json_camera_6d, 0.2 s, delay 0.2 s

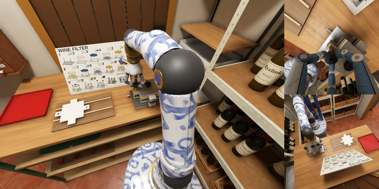R -38 -60 662, 0 67 74, 90 -33 29, 27, tips 0 -21 144, 17 10 144, -20 12 145. Base. Camera 594, 0 -67 -74
{"arm": {"position": [-0.038, -0.060, 0.662], "rotation": [-0.441, -0.662, 0.606, 0.897, -0.329, 0.294], "gripper": 0.027, "thumb": [0.000, -0.021, 0.144], "index": [0.017, 0.010, 0.144], "middle": [-0.020, 0.012, 0.145]}, "base": [0.000, 0.000, 0.000]}

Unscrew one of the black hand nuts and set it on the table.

{"arm": {"position": [-0.037, -0.060, 0.660], "rotation": [-0.989, -0.104, 0.107, 0.149, -0.729, 0.668], "gripper": 0.012, "thumb": [0.000, 0.003, 0.130], "index": [-0.017, -0.003, 0.119], "middle": [0.014, -0.011, 0.117]}, "base": [0.000, 0.000, 0.000]}
